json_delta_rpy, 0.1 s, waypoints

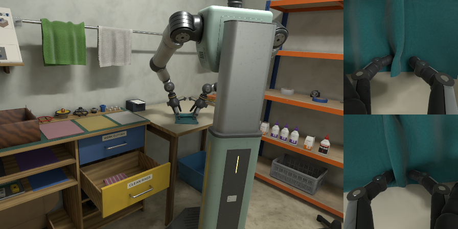R 568 -26 778, 7 34 -94, 98 -22 0, 25, tips 0 -23 144, 23 103 129, 0 20 146, -23 99 132. L 577 90 778, -8 -34 -94, -98 20 1, 26, tips 0 23 145, 23 -102 129, 0 -21 146, -23 -102 129. Base. Camera -1007 502 1286, 93 -21 -29, -20 -98 6

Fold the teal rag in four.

{"right": {"position": {"x": -0.5, "y": -0.3, "z": -4.6}, "rotation": {"roll": -0.2, "pitch": -0.5, "yaw": 0.0}, "grip": 0.00, "thumb": {"thumb_x": 0.0, "thumb_y": 15.0, "thumb_z": -5.0}, "index": {"index_x": 0.0, "index_y": -5.8, "index_z": 4.8}, "middle": {"middle_x": 0.0, "middle_y": -22.0, "middle_z": -9.0}, "ring": {"ring_x": 0.0, "ring_y": -4.0, "ring_z": 4.0}}, "left": {"position": {"x": -1.8, "y": 0.5, "z": -4.5}, "rotation": {"roll": 0.1, "pitch": 0.3, "yaw": 0.0}, "grip": 0.01, "thumb": {"thumb_x": 0.0, "thumb_y": -12.0, "thumb_z": -4.0}, "index": {"index_x": 0.0, "index_y": 6.0, "index_z": 5.0}, "middle": {"middle_x": 0.0, "middle_y": 18.0, "middle_z": -6.0}, "ring": {"ring_x": 0.0, "ring_y": 5.0, "ring_z": 4.0}}, "base": {"forward": 0.2, "left": 0.3, "turn_left": 0.0}}
